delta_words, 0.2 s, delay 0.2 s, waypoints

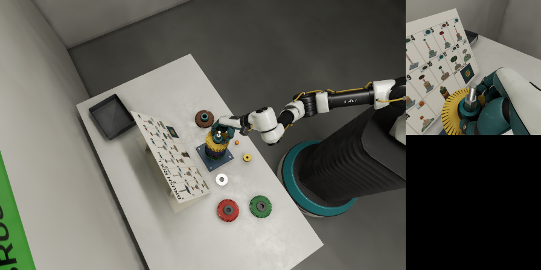R 87 927 355, -34 86 -37, -73 0 68, 24, tips 15 20 124, 15 73 125, 7 45 63, -10 43 56, -22 41 51. Base. Camera 1145, 2 93 37, 100 -2 0

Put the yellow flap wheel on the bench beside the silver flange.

R right 1 up 96 near 1 tipaway 0 close 15t502519496i502481495m500500500r500500500l500500500 B500500500
